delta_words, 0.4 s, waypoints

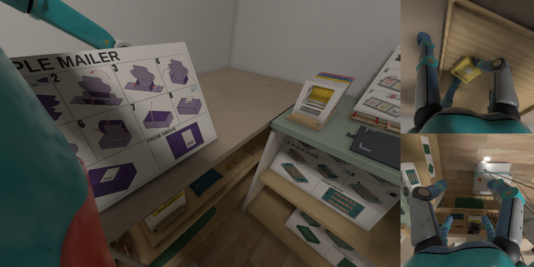R 340 132 -68, -1 100 0, -100 -1 2, 92, tips 0 -53 123, 53 0 123, 0 52 123, -53 0 123. L -264 291 539, -2 100 0, 14 0 -99, 34, tips 0 24 122, 81 0 120, 0 -23 122, -81 0 119. Base. Head 46 38. Camera 309, 0 61 79, 100 0 0

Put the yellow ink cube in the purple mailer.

R right 0 open 1t500500500i500500500m500500500r500500500 L right 5 up 45 near 2 cw 3 close 15t500479490i504500497m500529484r506500502 B500500500
